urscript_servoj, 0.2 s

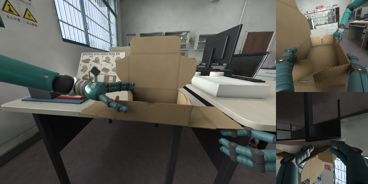R joints 27 87 -48 120 46 20 -83, 411 -210 -17, 53 79 -31, -83 56 -1, 42, tips 0 -31 146, 12 29 147, -12 29 146. L joints 77 73 -77 99 5 41 136, 491 84 68, 6 -99 -16, -98 -3 -20, 126, tips 0 75 146, 12 -74 147, -12 -76 145. Torso joints 369. Base. Head 7 18. Camera 184 11 185, 94 11 -31, 12 -99 0
servoj([0.4797, 1.5258, -0.8457, 2.0977, 0.7975, 0.3505, -1.4483]) # right
rq_move(170) # right
set_thumb([0.000, -0.031, 0.146]) # right
set_index([0.012, 0.029, 0.147]) # right
set_middle([-0.012, 0.029, 0.146]) # right
servoj([1.3526, 1.2736, -1.3383, 1.7227, 0.0935, 0.7164, 2.3817]) # left
rq_move(0) # left
set_thumb([0.000, 0.075, 0.146]) # left
set_index([0.012, -0.074, 0.147]) # left
set_middle([-0.012, -0.076, 0.145]) # left
set_torso([0.369])
set_base([0.000, 0.000, 0.0000])
set_head([0.1190, 0.3195])

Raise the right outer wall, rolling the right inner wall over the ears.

servoj([0.4614, 1.5764, -0.7711, 2.1421, 0.8040, 0.3398, -1.4940]) # right
rq_move(169) # right
set_middle([-0.012, 0.029, 0.147]) # right
servoj([1.3534, 1.2534, -1.3740, 1.6840, 0.1023, 0.7384, 2.4461]) # left
rq_move(17) # left
set_middle([-0.012, -0.062, 0.150]) # left
set_base([0.000, 0.000, -0.0001])
set_head([0.1184, 0.3181])
